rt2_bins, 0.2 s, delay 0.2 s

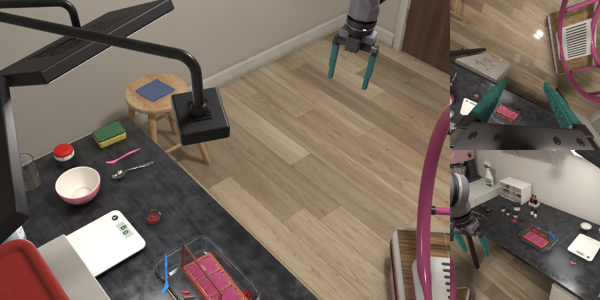R -62 -531 374, 3 -9 -100, 36 93 -7, 80. Camera 1121 -650 1199, -73 -13 -67, -13 99 -4

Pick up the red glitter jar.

0 136 108 118 122 115 85 0
